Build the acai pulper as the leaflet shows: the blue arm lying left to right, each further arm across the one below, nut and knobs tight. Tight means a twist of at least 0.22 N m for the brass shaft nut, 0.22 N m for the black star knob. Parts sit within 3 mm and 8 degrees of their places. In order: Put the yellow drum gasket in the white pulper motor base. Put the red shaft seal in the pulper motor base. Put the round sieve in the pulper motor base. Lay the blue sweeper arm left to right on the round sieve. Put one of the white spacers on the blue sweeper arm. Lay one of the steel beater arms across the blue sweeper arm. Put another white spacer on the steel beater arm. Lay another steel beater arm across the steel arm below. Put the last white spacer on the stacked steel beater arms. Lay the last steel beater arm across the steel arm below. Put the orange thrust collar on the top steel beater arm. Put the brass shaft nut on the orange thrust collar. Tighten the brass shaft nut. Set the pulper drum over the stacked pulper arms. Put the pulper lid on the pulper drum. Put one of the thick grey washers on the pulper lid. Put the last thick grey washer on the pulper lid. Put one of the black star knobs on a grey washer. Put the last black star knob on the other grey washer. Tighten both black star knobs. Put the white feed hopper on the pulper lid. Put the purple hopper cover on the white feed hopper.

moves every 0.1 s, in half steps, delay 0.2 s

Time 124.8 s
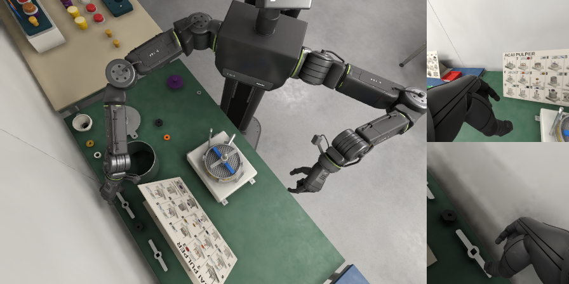C568 R422751287505600496441500419022t513515604i513563605m505537562r492534555l482533550e439676374 L574684294456589511526500597026t513487605i513434605m505463562r492466555l482467550e664655350

hold
R502500500500500502500
hold
hold
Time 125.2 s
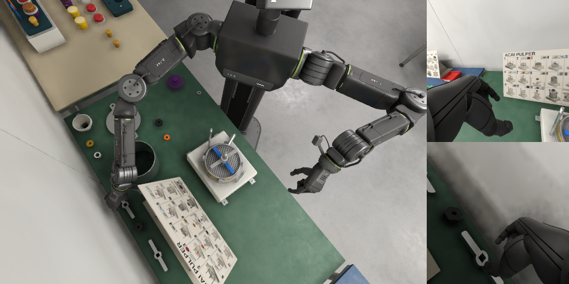C568 R424755283500600500440500420022t513515604i513563605m505537562r492534555l482533550e443678370 L574684294456589512526500597026t513487605i513434605m505463562r492466555l482467550e664655350

R500522504e513510489
R500544504
R500560504
R500558504
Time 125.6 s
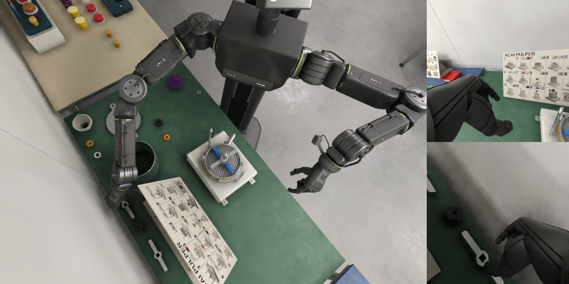C568 R424757283500600500440500420022t513515604i513563605m505537562r492534555l482533550e444679368 L574684294456589512526500597026t513487605i513434605m505463562r492466555l482467550e664655350

R500540504
hold
hold
hold
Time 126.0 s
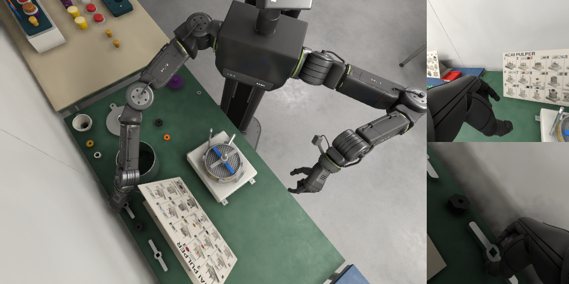C568 R424766283500600500440500420022t513515604i513563605m505537562r492534555l482533550e448685367 L574684293456589512526500597026t513487605i513434605m505463562r492466555l482467550e664655350

hold
hold
hold
R502498502
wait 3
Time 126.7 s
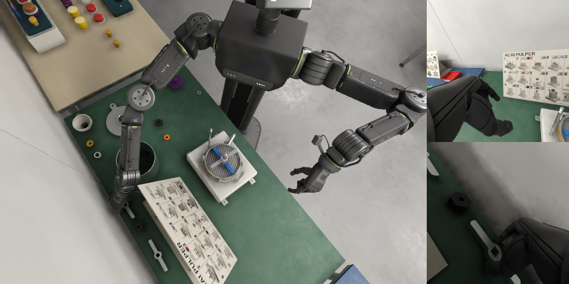C568 R424767283500600500440500420022t513515604i513563605m505537562r492534555l482533550e449685367 L574684294456589512526500597026t513487605i513434605m505463562r492466555l482467550e664655350

Rt500503500i500498500
Rt500505500i500496500
Ri500496500
Rt500504500i500496500
Rt500499500i500496500
Ri500496500
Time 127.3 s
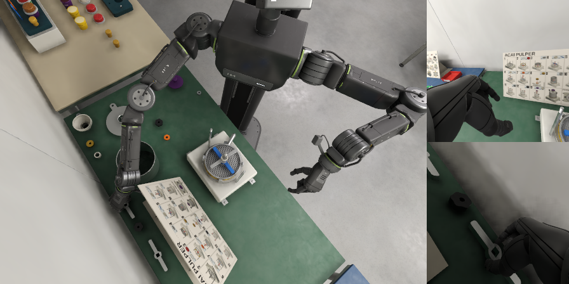C568 R424767283500600500440500420016t513519604i513559605m505537562r492534555l482533550e449685367 L574684294456589512526500597026t513487605i513434605m505463562r492466555l482467550e664655350

Rt500502500i500498500
R502498504t501510498i501492498m500500498r500500499l500500499
Rt501517496i502486495m500500497r500500497l500500498
Rt501518495i502483494
R500494502m500500497l501500498
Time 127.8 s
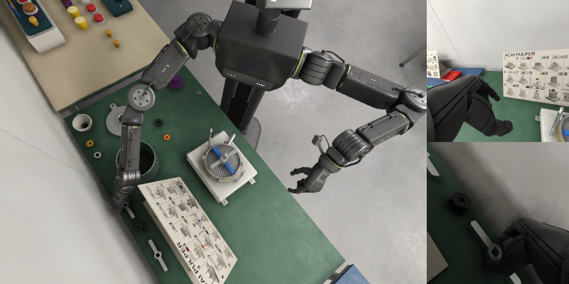C568 R424767283500600500440500420014t513520604i513557605m505537561r492534554l482533549e449685367 L574684294456589512526500597026t513487605i513434605m505463562r492466555l482467550e664655350

R500480504m500500497r500500498l501500498
R497464508t502517495r500500498
R488450521i503484495m500500497r500500498l500500498
R477442534
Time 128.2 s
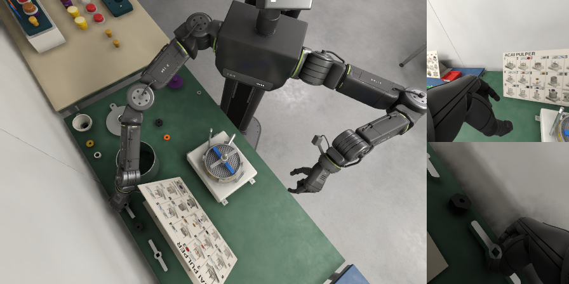C568 R424765283500600500440500420013t512520604i512556605m505537558r492534552l483533547e448685367 L574684293456589512526500597026t513487605i513434605m505463562r492466555l482467550e664655350

R464440551m500500497r500500498l500500498
R455436562e439448558
R461426556e447444557
R472412541m500501499r500501498l500501499
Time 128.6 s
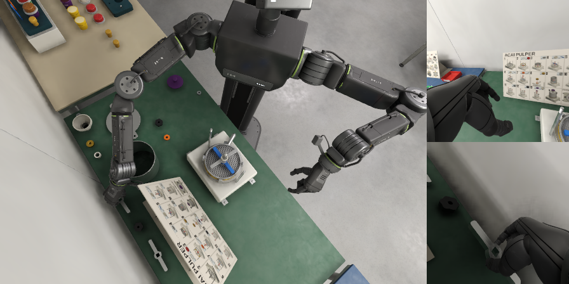C568 R420756288500600500440499420013t513521604i513556605m505537555r492534550l482533545e440678373 L574684294456589512526500597026t513487605i513434605m505463562r492466555l482467550e664655350

R490402527
R504398520
R522410526502492500500
R535430535502484500500
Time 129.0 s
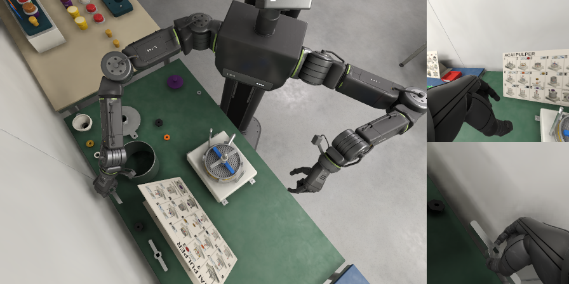C568 R415742295500600499440499420014t513521604i513556605m505538553r492534548l482534544e431668383 L574684294456589512526500597026t513487605i513434605m505463562r492466555l482467550e664655350

R542454542502472500500e478474548
R542470542500462498500e480480548
R542482540500456498500
R542490540500452498500
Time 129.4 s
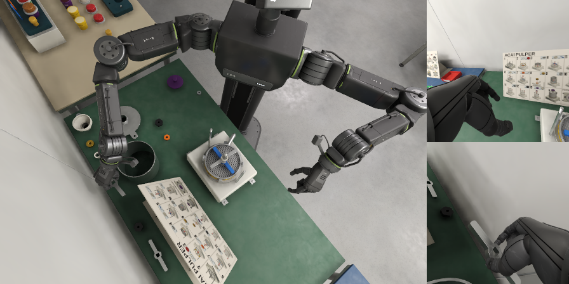C568 R422730301499600500452499412014t513521604i513556605m505538553r492534548l482534544e426661393 L574684294456589512526500597026t513487605i513434605m505463562r492466555l482467550e664655350

R542494540500452500500
R542496540502452500500
R542496540502452500500
R542498538500452498500
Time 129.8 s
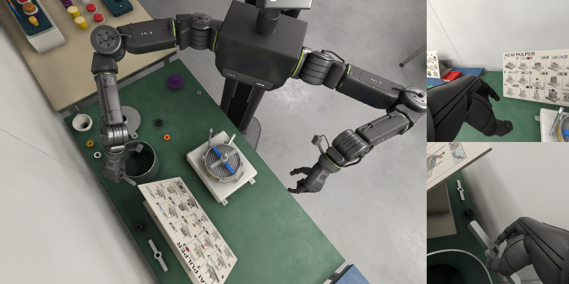C568 R428729307499600499474499403014t513521604i513556605m505538553r492534548l482534544e424660399 L574684294456589512526500597026t513487605i513434605m505463562r492466555l482467550e664655350

R542498538500452498500
R542498538500452498500
R544498540500452498500
R542498540500452498500
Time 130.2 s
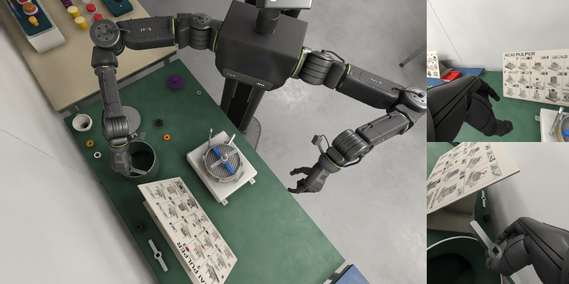C568 R435729313500600500502500400014t513521604i513556605m505538553r492534548l482534544e422660406 L574684294456589512526500597026t513487605i513434605m505463562r492466555l482467550e664655350

R542498540500452500500e498500520
R542498540500452500500
R544498540500452500500
R546498542502452498500
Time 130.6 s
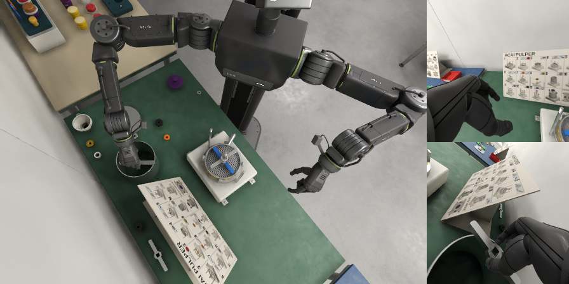C568 R442729320500600499529500404014t513521604i513556605m505538553r492534548l482534544e422661411 L574684294456589512526500597026t513487605i513434605m505463562r492466555l482467550e664655350

R555498549502450498500
R562498559500450498500
R568498564500452500500
R570498568500452500500
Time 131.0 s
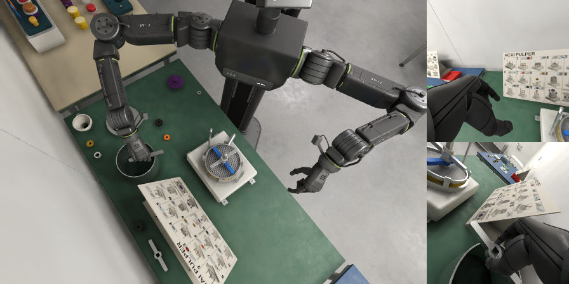C568 R450729327500600500555500416014t513521604i513556605m505538553r492534548l482534544e421662414 L574684294456589512526500597026t513487605i513434605m505463562r492466555l482467550e664654350

R572496568500452500500
R572498568502452498500
R570502568502452498500
R570508566502452498500
